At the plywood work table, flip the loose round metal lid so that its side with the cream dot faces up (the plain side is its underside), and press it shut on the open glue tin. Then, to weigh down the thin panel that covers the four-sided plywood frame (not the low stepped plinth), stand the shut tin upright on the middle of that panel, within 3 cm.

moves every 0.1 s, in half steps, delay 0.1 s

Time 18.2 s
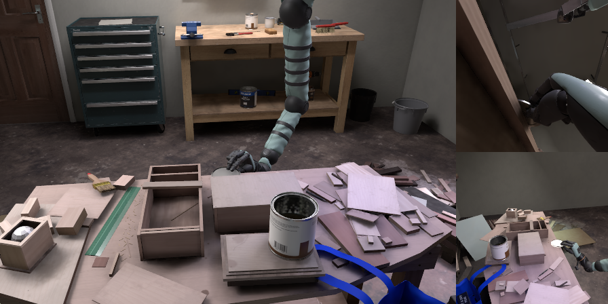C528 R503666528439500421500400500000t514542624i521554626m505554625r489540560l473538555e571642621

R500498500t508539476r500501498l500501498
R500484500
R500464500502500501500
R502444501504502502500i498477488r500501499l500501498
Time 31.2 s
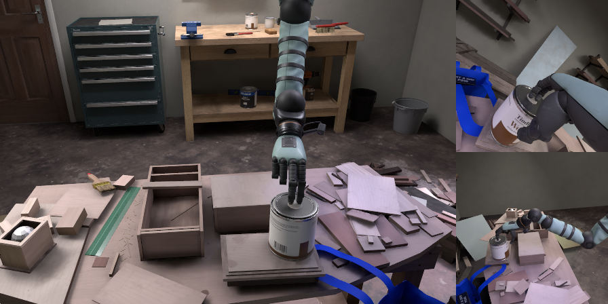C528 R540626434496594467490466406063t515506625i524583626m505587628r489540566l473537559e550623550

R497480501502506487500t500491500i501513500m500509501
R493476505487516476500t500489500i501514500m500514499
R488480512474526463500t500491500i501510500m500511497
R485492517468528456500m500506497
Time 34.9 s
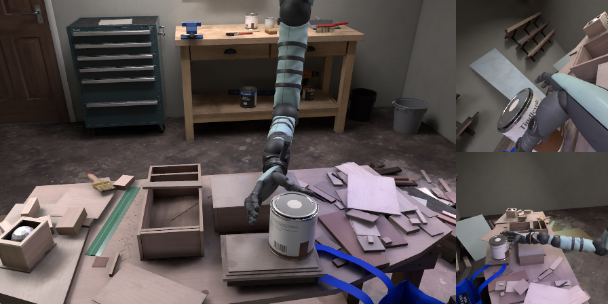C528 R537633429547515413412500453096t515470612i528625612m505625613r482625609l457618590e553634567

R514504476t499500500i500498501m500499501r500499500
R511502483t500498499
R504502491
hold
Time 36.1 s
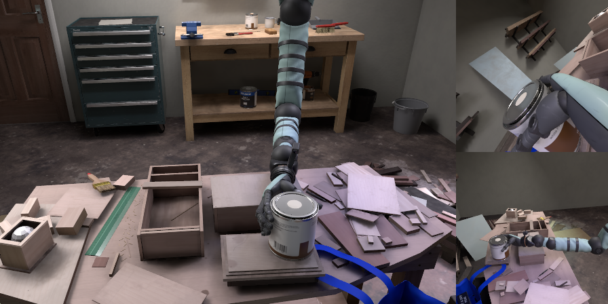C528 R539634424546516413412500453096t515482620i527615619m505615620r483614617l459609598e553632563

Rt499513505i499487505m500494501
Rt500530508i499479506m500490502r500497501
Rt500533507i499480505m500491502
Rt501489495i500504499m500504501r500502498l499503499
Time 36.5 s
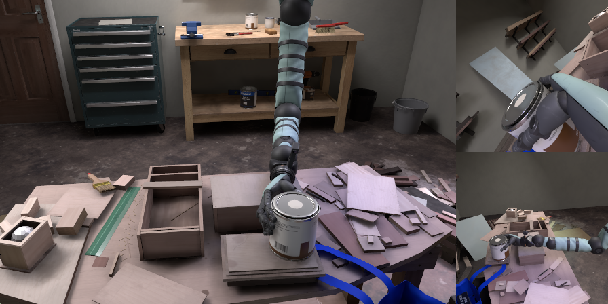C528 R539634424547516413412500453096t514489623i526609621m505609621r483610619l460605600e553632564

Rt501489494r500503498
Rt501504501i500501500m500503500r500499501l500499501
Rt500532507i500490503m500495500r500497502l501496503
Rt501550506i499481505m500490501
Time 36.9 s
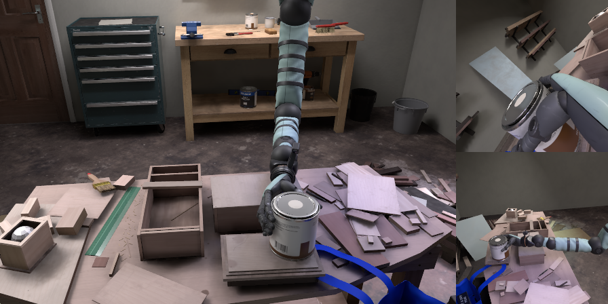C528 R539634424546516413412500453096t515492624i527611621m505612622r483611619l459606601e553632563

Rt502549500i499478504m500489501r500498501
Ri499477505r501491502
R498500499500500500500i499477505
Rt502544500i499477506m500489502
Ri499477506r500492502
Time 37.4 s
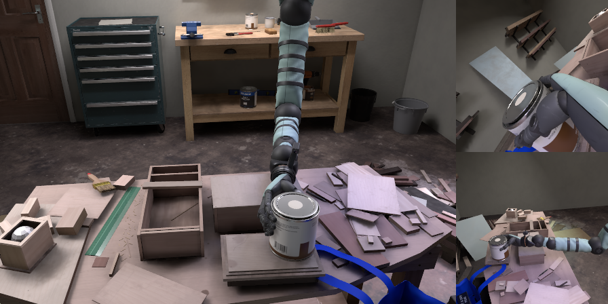C528 R540634424547516413412500453096t515496625i527611620m505611622r483611619l460605602e553632563

hold
R499498497
R499494497
R499488497
R498478499
R500470500
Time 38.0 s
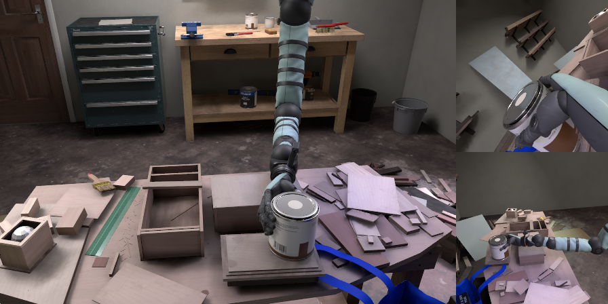C528 R539632424547516413412500453096t513496625i527611620m505611622r483611619l460605601e553632563

R501476498
R501488498t505544500l500498501
hold
hold
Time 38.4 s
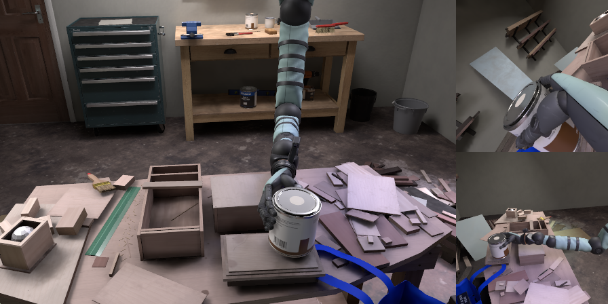C528 R540630424547516413412500453096t513496625i527611621m505611622r483611619l460605601e553632563

Rt507543500i498477505r500492502l500496502
hold
R499494497i498476505r500492502l499497501
R500494496i498476505r500492502l499499501
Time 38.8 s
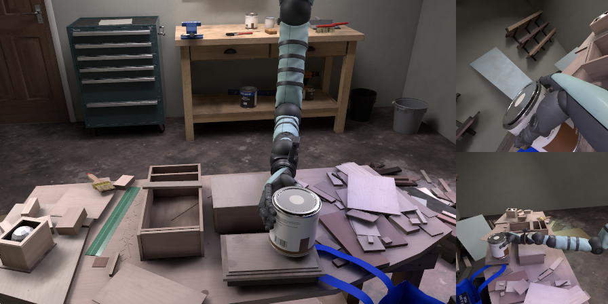C528 R540630424547516413412500453096t515496625i527611621m505611622r483611619l460604602e553632563

hold
hold
hold
R498486499
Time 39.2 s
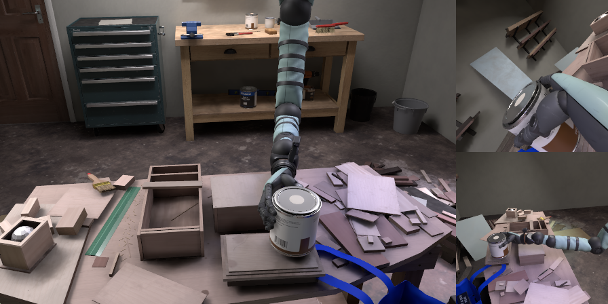C528 R540630424547516413412500453096t515496625i527611620m505611622r483611619l460604602e553632563

R498472504500502500500
R494460513500504500500
R491458522500504500500
R485456539500504500500
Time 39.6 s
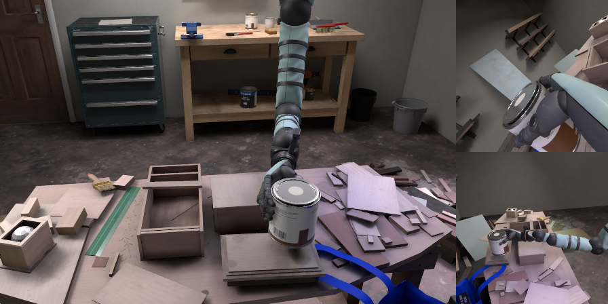C528 R538623427545516412411500455096t515496625i527611620m505611622r483611619l460604602e554633565

R480458555499506502500t504542500r500492503l499499500
R473468569499506502500
R468478578498506499500
R467484582498506499500r500490503l499500500
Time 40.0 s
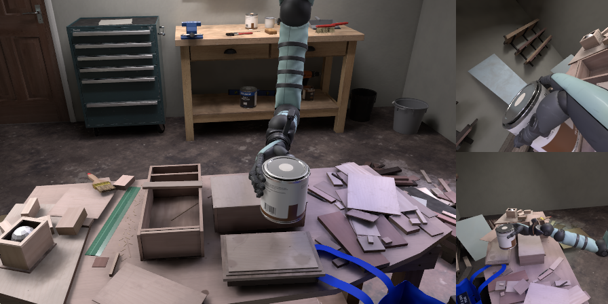C528 R533616441541516410409500459096t516496625i527611621m505611622r483611620l460603602e554637576

R469492581500506500500
R469500581500506500500
R469504581497506501500
R471510577497506501500
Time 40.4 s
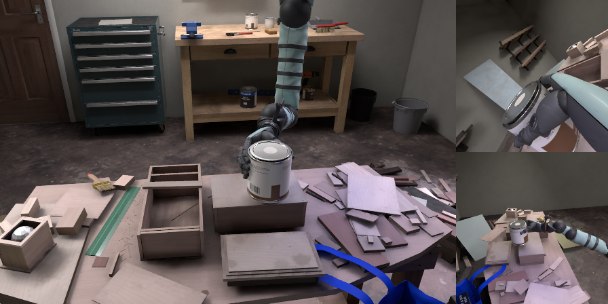C528 R526616460536516408407500464096t515496625i527611621m505611622r483611620l460604602e555642591

R474514567500504500500t503541500i498475505m500488501l499499500
R481516548500504500500
R487516531
R496516513i498476505r500490503l499501499
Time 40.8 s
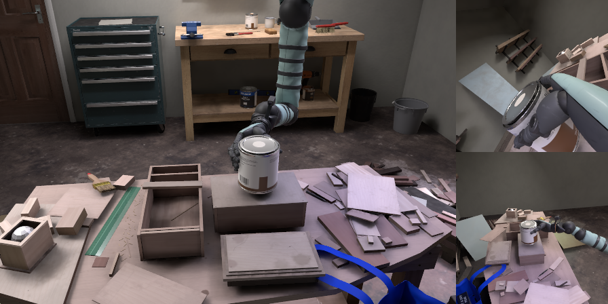C528 R521620472533516407406500466096t515495625i526610621m505610622r484610620l460603602e558643601

R498516504
R499514497500502500500
R499512497t502531502i499482505m500492502r500492502l499501499
R501508498t501511502i500494502m500497501r500497501l499500500
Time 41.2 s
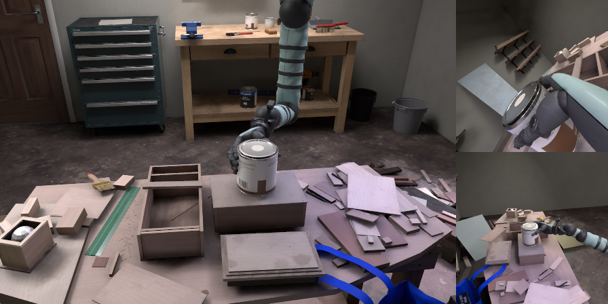C528 R521624472532516407406500467096t515495625i526610621m505610622r484610620l460603602e559643603

Rt501500500i500501500m500500499r500501500
Rt501500500m500501499r500501499
Rt501501500i500501499m500501499r500501499l500501499
Rt500501500m500501499r500501499l500502499
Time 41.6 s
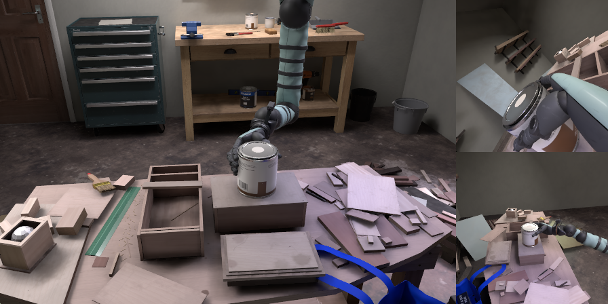C528 R521624472532516407406500467096t515492624i527612620m505612621r483611619l460603603e559643603

Rt500499500i500503498m500503498r500503498l499504498
Rt500492497i501508495m500507496r499506496l498509493
Rt501482491i501511492m500511493r499508494l498511492
Rt500481491i501510492m500510493r499507495
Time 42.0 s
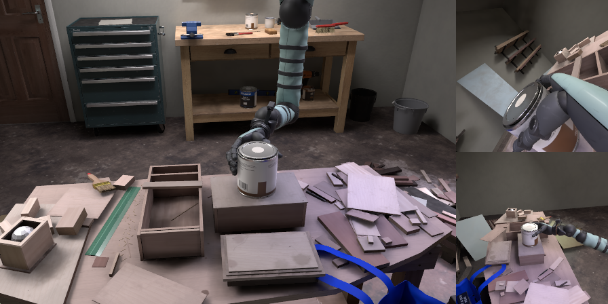C528 R521624472532516407406500467096t515481619i528621613m505621615r483618614l458611597e559643603

Rt500488494i501506495m500506496r500504497
Rt500494498i500502499m500501500
Rt500497499i500499501
Ri500498502m500498502
Ri500498502m500498502
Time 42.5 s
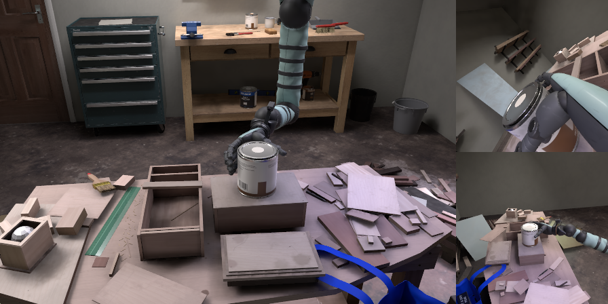C528 R521624472532516407406500467096t515472616i528624612m505623615r482621612l458614595e559643603

Ri500498502m500498502
Ri500497502
Ri500497503m500499501
hold
R499500502
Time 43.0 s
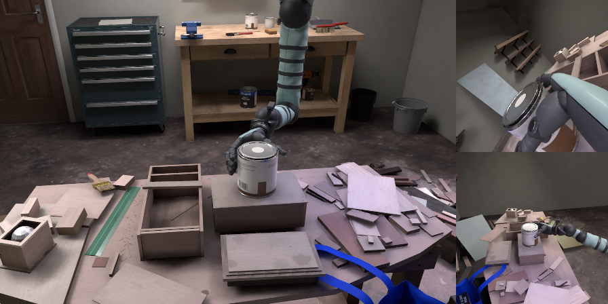C528 R521624472532516407406500467096t515473616i528621615m505621616r482621612l458614595e559643603

Ri500499500
hold
hold
hold
R496500513t500497497i500503497m500503497r500503498l499504496
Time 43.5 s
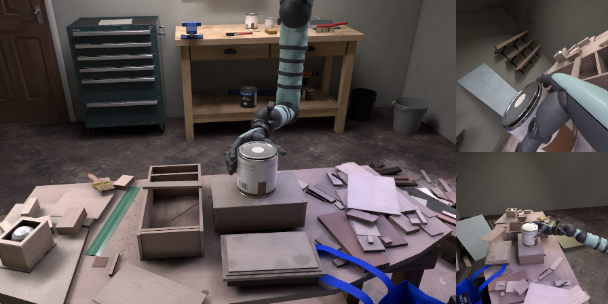C528 R521624472533516407406500467096t515472616i528620615m505621616r482621612l458614594e559643603

R489498526t500498497
R483496543t500499498i500503498
R479488552t500500499
R478478558
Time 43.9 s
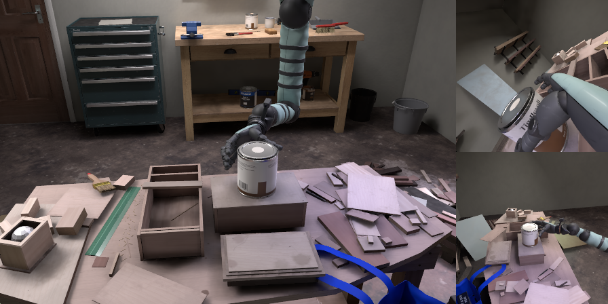C528 R518622481532516407406500467096t515470613i528623613m505624614r482624610l457616592e561644608

R478464558
R481448553
R483440549
R487446540
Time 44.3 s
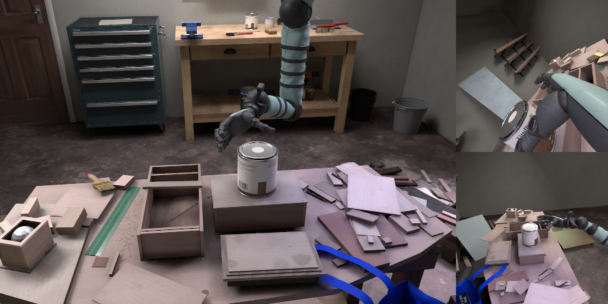C528 R513610494532516407405500468096t515470613i528623613m505624614r482624610l457617592e563644610

R490460529
R495478515
R498492504
hold
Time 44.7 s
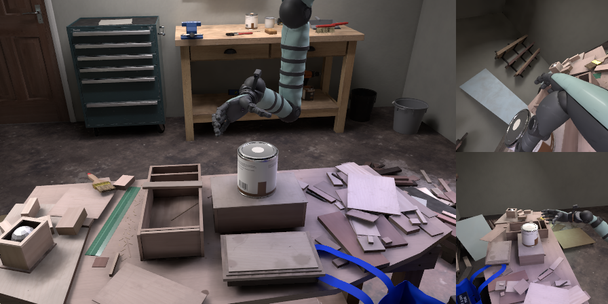C528 R512606497532516407405500467096t515470613i528623613m505624614r482624610l457617592e561644609

hold
hold
hold
hold
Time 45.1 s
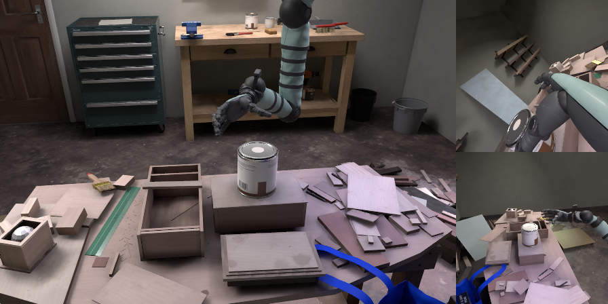C528 R512606497532516407406500467096t515470613i528623613m505624614r482624610l457617592e561644609

hold
hold
hold
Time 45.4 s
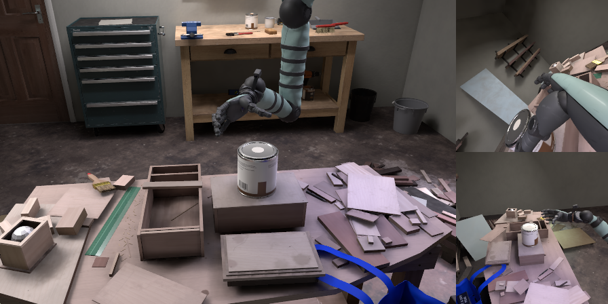C528 R512606497532516407406500467096t515470613i528623613m505624614r482624610l457617592e561644609

hold
hold
hold
hold
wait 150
done
